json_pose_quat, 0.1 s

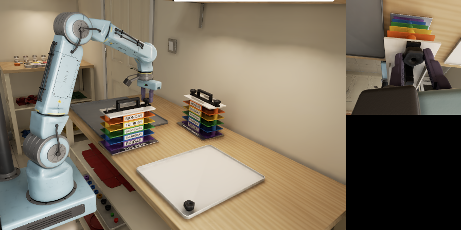R 494 90 193, 0 0 -100, 34 -94 0, 31. Base. Camera -85 -870 546, 57 74 -36, 80 -59 6
{"arm": {"position": [0.494, 0.090, 0.193], "rotation": [0.002, -0.985, -0.174, -0.001], "gripper": 0.031}, "base": [0.000, 0.000, 0.000]}

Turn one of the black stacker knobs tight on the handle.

{"arm": {"position": [0.496, 0.090, 0.192], "rotation": [0.003, -0.996, -0.088, 0.005], "gripper": 0.001}}
